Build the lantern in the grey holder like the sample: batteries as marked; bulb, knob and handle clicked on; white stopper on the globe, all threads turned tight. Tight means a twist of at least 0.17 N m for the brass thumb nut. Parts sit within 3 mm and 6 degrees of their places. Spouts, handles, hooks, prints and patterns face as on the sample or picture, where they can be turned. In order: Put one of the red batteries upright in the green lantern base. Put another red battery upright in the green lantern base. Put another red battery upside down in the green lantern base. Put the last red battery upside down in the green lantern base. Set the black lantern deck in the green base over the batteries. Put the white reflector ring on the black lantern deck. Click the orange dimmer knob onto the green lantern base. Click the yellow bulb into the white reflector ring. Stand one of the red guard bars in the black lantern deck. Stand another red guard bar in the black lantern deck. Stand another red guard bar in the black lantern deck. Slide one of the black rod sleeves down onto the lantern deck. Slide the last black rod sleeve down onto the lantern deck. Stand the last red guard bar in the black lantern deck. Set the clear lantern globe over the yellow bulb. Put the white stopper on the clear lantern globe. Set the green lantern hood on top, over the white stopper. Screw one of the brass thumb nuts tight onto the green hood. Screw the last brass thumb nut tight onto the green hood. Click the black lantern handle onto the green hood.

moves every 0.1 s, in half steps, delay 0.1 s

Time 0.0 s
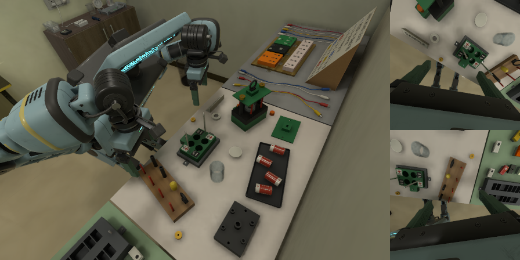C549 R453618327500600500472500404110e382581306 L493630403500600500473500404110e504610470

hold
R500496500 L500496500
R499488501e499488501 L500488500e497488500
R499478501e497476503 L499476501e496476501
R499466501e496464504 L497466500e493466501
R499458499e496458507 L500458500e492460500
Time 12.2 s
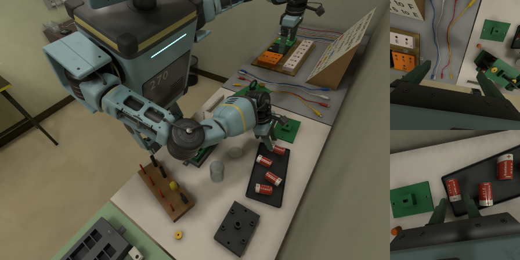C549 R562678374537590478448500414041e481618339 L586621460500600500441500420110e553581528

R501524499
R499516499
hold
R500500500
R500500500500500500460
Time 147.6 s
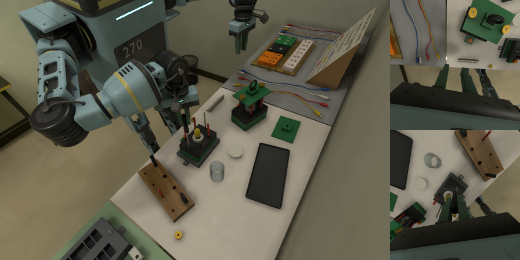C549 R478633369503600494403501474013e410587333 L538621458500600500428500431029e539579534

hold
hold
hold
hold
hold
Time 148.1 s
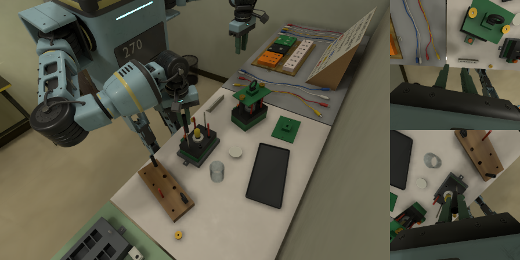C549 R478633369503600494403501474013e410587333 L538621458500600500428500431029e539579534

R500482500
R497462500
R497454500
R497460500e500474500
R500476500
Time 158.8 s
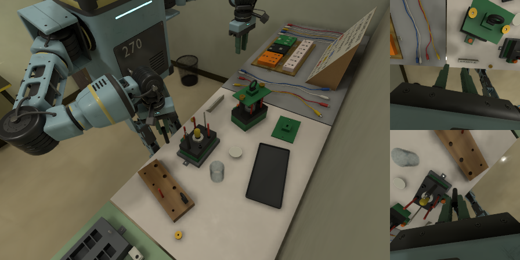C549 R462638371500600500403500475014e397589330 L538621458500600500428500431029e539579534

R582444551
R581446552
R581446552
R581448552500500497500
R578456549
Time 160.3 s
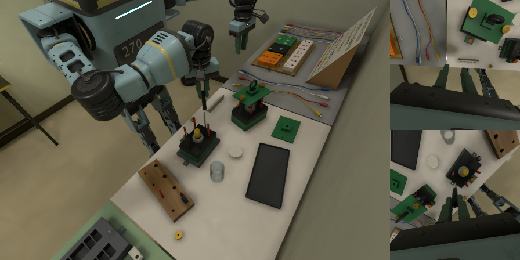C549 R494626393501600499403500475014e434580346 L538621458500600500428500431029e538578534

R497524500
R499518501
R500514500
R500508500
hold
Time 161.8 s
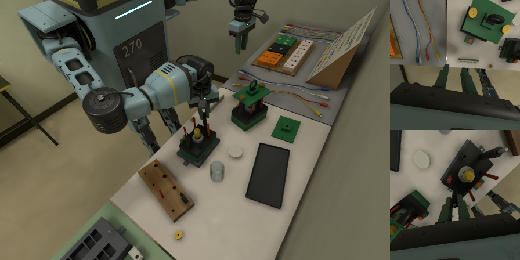C549 R494652393501600500403500475014e432594347 L538621458500600500428500431029e538578534

R499518499
R499512499
hold
hold
hold
R500506500499500501510
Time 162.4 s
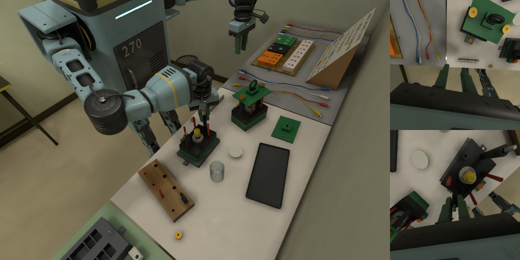C549 R494654393501600500403501475014e432595347 L538621458500600500428500431029e538578534

R500506500499500501508
hold
R500498500
hold
hold
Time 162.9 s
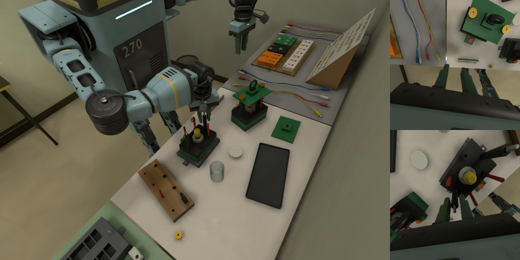C549 R494655393500600499403500475022e432595348 L538620458500600499428500431029e538578534

hold
hold
R500482500
R500462500
R501450499
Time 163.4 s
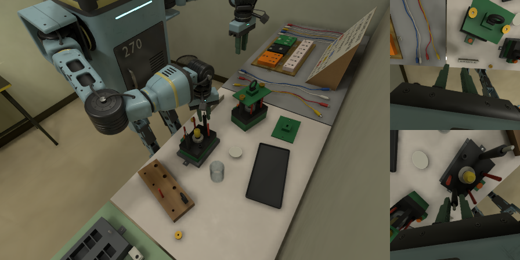C549 R494651393500600499403500475022e432593347 L538621458500600500428500431029e538578534

R500448500
R500450500
R500460500
R501476499
R500492500
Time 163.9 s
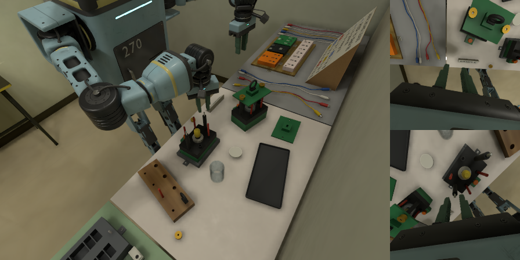C549 R494639393500600499403500475022e433588346 L538621458500600500428500431029e538578534

Re500494497
hold
hold
B501500500
B509497500
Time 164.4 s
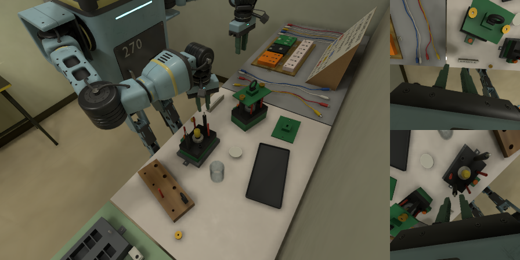C549 R494639393500600499403500475022e433587346 L538620458500600499428500431029e539578534

B522492500
B537486500
B547483500
B549482500
B544484500
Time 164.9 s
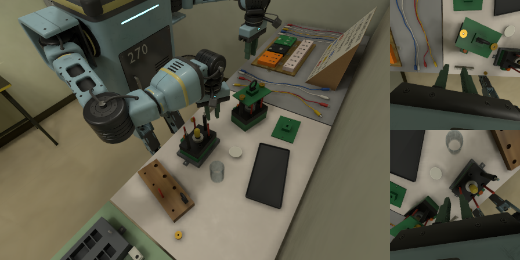C549 R506640375500600499403500475022e444587329 L549621440500600500428500431029e550578517

B533488500
B518493500
hold
hold
hold
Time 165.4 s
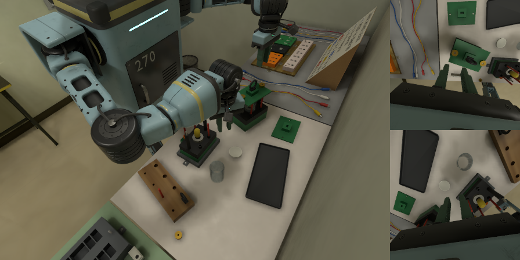C549 R511639367500600499403500475022e449587320 L554621432500600500428500431029e555578508

hold
hold
hold
hold
R496500499
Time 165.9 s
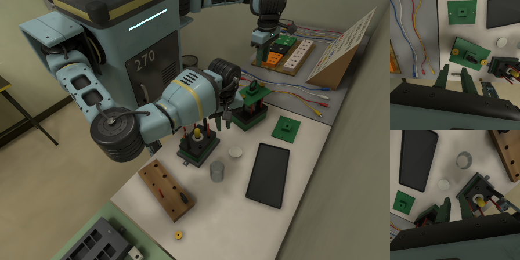C549 R511639367500600499403500475022e449587321 L554621433500600500428500431029e555578509

R482506487
R463512472
R442516456
R426520447
R416524442
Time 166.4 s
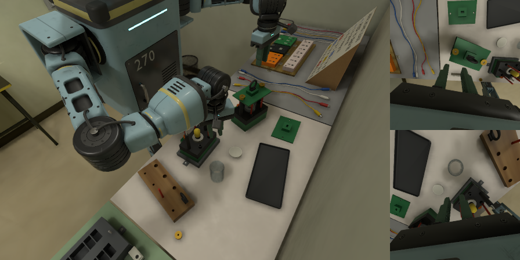C549 R499643359500600499403500475022e437589313 L554621433500600499428500431029e555578509

R416524439
R416522439e399496465
R418522441e398492472
R418522441500500500500e397492479
R416524439
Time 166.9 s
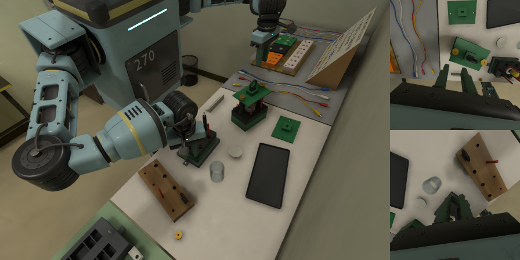C549 R477649343501600499403501475022e409589304 L554620433500600499428500431029e555578509

R416524439
R418524441
R421530444
R428536448
R453542465
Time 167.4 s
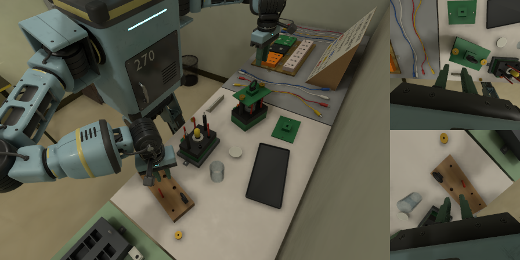C549 R455657327501600500403501475022e382587305 L554621433500600499428500431029e555578509

R479540485
R494526494
R499508499
hold
hold
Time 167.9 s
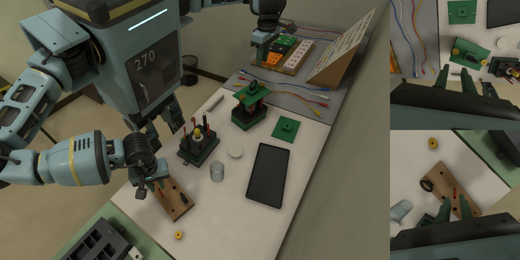C549 R453662325501600500403501475022e380588306 L554621433500600500428500431029e555578509

R501514501
R501530501
R501536501
R500532500e510506499
R500520500
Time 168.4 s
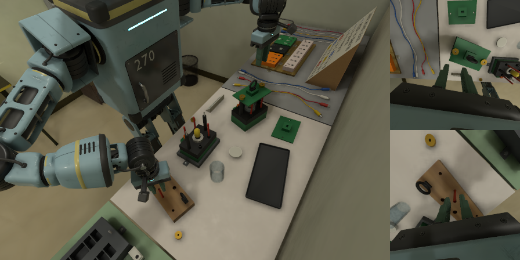C549 R453669325500600500403500475022e382590306 L554621432500600500428500431029e555578509

hold
hold
R500500500500500500494
hold
R500500500500500500494
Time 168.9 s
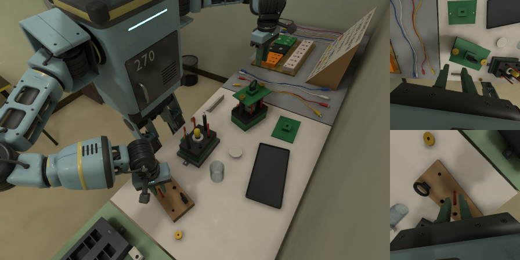C549 R453670325501600500403500475016e382590306 L554621433500600500428500431029e555578509

R500500500500500500494
R500500500500500500495
R500500500500500500497
hold
R500500500500500500497
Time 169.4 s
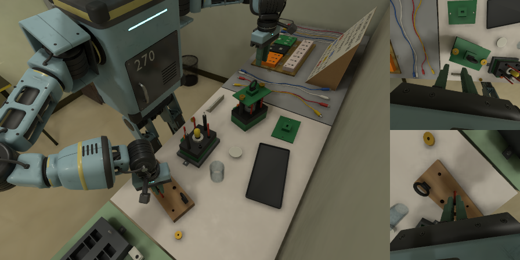C549 R453670325501600500403500475007e382590306 L554621433500600500428500431029e555578509

hold
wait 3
R500480500
R501460501
R510446510
R520446525
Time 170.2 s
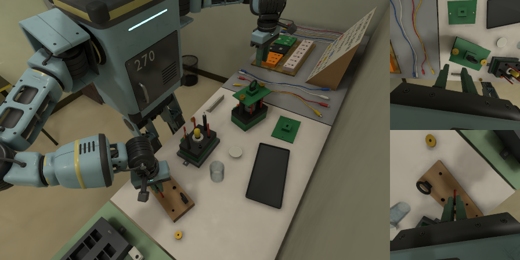C549 R453664326501600500403501475006e381588305 L554621433500600500428500431029e555578509

R538450547
R554460565
R561466575e590510494
R563470579e598508498
R563472579e602508505
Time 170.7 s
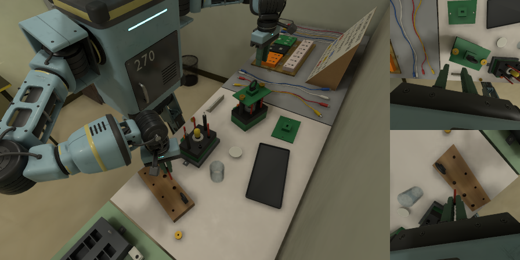C549 R465653341500600499403500475006e400589304 L554621433500600500428500431029e555578509

R562472576
R562472576
R561474578
R558480575
R553490566
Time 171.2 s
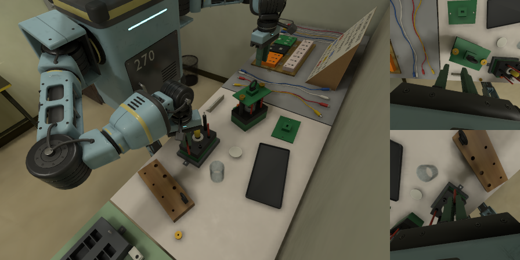C549 R482645362500600499403500475006e428592310 L554621433500600500428500431029e555578509

R536510544
R516524521e524508513
R503520506
hold
hold
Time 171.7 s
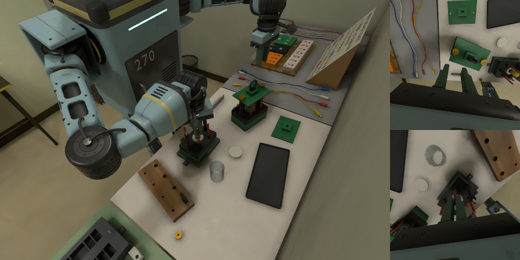C549 R488648370500600499403500475006e435593313 L554621432500600500428500431029e555578509

hold
R501512501
R504522501501500499500
R501524501
R500518500
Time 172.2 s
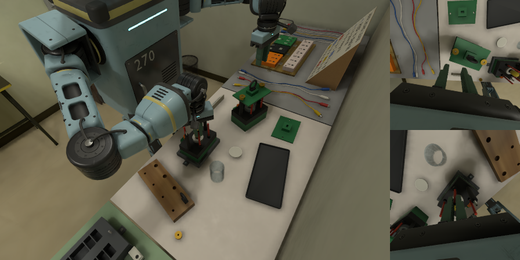C549 R488651370501600500403501475006e435595314 L554621433500600500428500431029e555578509

R500518500
R500518500
hold
hold
hold
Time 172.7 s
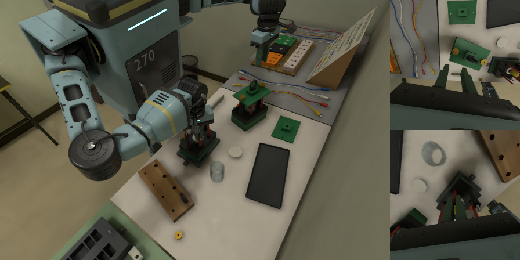C549 R488654370501600500403501475006e434597314 L554621433500600500428500431029e555578509

R500504500500500500508
hold
hold
R500500500
hold
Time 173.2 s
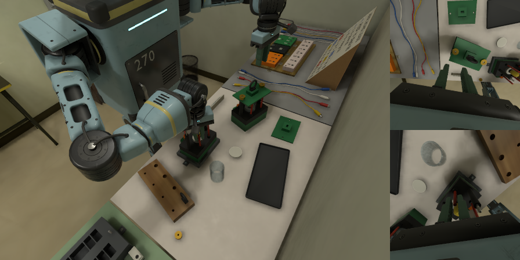C549 R488655370501600500403501475014e434597314 L554621433500600500428500431029e555578509

hold
R500482500
R501464499500500500505
R506460491500498500500
R513472482500494500516
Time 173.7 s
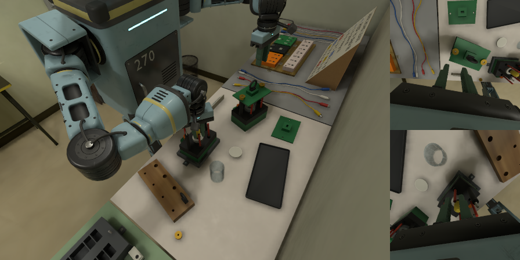C549 R489649369501600500403501474019e435594313 L554620433500600499428500431029e555578509

R525496460499488501500
R537520440499482501520
R541538431500478500500
R542546429500478500517
R539552435500480500500e501506501
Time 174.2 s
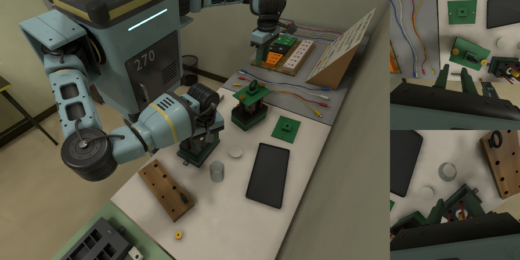C549 R498654354500600500409500459066e433594312 L554621433500600500428500431029e555578509

R534556443500482500500
R522550463499488499500
R510540484499494499500
R500524497
hold
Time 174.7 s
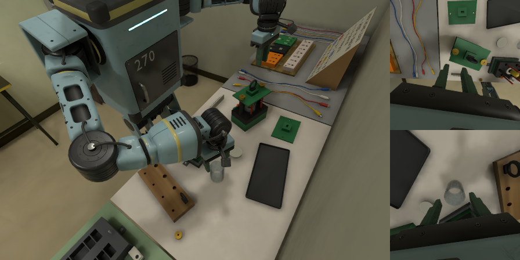C549 R503666346500600500413500451066e434598314 L554621433500600500428500431029e555578509

R500500500
hold
R500502500
R501516501
R501530501
R500536500501502501500
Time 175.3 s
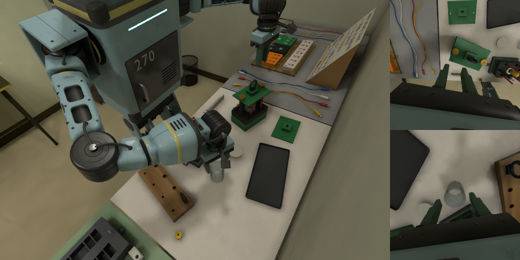C549 R503669346500600500413500451066e434599315 L554621433500600500428500431029e555578509

R500532500
R500522500
hold
R500500500
R500498500500500500497
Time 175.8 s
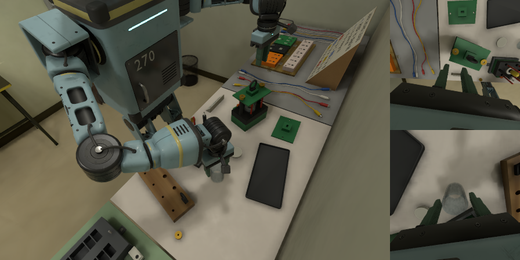C549 R504674346500600500412500452066e434602316 L554621433500600500428500431029e555578509

hold
R500500500500500500497
hold
R500500500500500500497
hold
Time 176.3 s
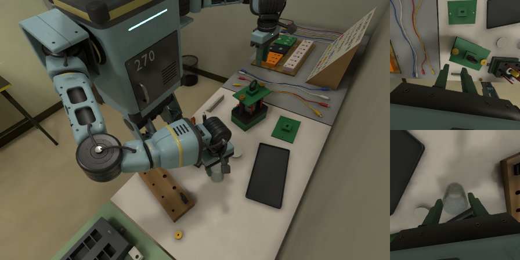C549 R504674346500600500412500452057e434602316 L554621433500600500428500431029e555578509

R500500500500500500497
hold
R500500500500500500497
hold
R500500500500500500497
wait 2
R500474500
R500446500
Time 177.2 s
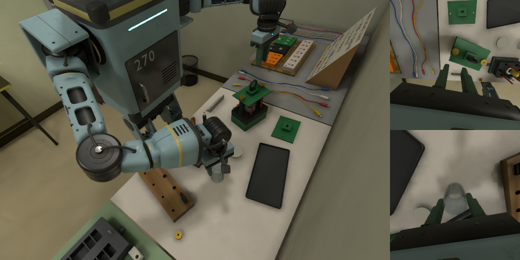C549 R503673346500600500413500452053e434601315 L554621433500600500428500431029e555579509

R501414499e499454484
R501398501e500446483
R497388508500498500500e500446486
R490394521500496500500e501452490
R482402541500490500500
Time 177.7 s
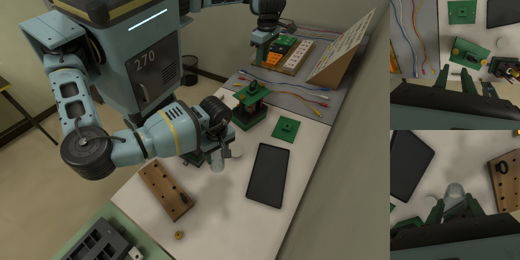C549 R503648347500600500413500451053e434588311 L554621433500600500428500431029e555578509

R471416561500486500500
R462436578500484500500
R456450589500480500500
R454470598501478501500
R454490595501480501500e537496520
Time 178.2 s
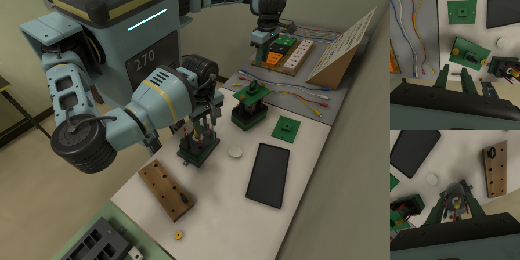C549 R493630366501600499421500438053e439582313 L554621433500600500428500431029e555578509

R462526575501484501500e531512520
R475558551500488500500
R487574527
R494572509
R500564500
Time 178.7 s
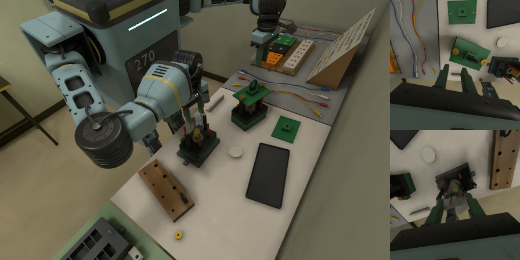C549 R486641381501600499429500430053e443590317 L554621433500600500428500431029e555578509

R500552500
R500530500
R500510500
hold
hold
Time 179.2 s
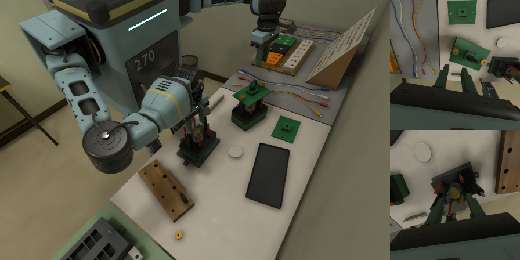C549 R486650381501600500429500430053e442594317 L554620433500600499428500431029e555578509

R500512500
R501522499500500503500
R501522499
R500516500
R500516500
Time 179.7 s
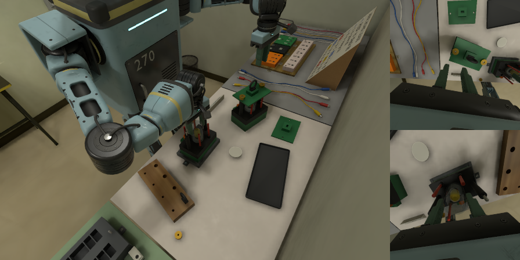C549 R486655381499600500429499430053e442596318 L554621433500600500428500431029e555578509

R500516500
R500512500
hold
hold
R500506500500500500508
hold
